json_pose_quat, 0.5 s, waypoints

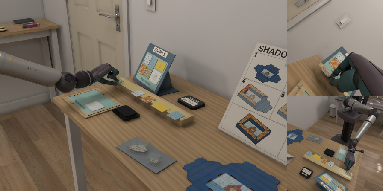R 604 491 40, 71 20 -67, 53 48 70, 0, tips 15 38 125, 16 53 126, 6 43 74, -10 40 66, -22 39 60. Base. Camera 421 -691 533, 23 88 -43, 97 -26 -2
{"arm": {"position": [0.604, 0.491, 0.040], "rotation": [0.291, 0.428, 0.809, 0.279], "gripper": 0.000, "thumb": [0.015, 0.038, 0.125], "index": [0.016, 0.053, 0.126], "middle": [0.006, 0.043, 0.074], "ring": [-0.010, 0.040, 0.066], "little": [-0.022, 0.039, 0.060]}, "base": [0.000, 0.000, 0.000]}

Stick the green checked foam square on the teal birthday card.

{"arm": {"position": [0.602, 0.501, 0.045], "rotation": [0.356, 0.389, 0.846, 0.077], "thumb": [0.019, 0.064, 0.113], "index": [0.022, 0.026, 0.113], "middle": [0.006, 0.043, 0.071], "ring": [-0.010, 0.040, 0.063], "little": [-0.021, 0.039, 0.057]}}
